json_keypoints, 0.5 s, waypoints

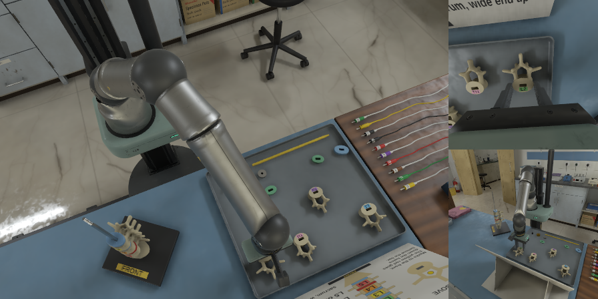R 591 218 37, -1 -1 -100, 0 -100 1, 45. Base. Camera 732 115 904, -47 12 -87, 37 92 -7
{"arm": {"points": [591.9, 218.8, 156.5, 591.1, 250.5, 36.3, 591.2, 185.8, 36.7]}, "base": [0.0, 0.0, 0.000]}

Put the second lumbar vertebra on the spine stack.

{"arm": {"points": [589.6, 204.1, 226.7, 588.5, 230.9, 106.5, 589.6, 176.1, 106.8]}, "base": [0.0, -0.1, 0.000]}
